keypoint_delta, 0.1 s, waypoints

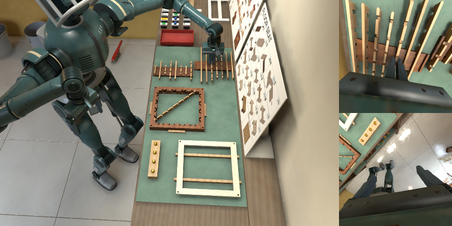R -307 869 649, 0 100 0, -55 0 -84, 110. L 206 1156 1255, 0 100 1, -100 0 6, 5. Base. Camera 2057, -2 79 62, 100 2 0

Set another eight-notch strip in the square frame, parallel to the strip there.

R500500500 L490478481504501501494501501 B500500500
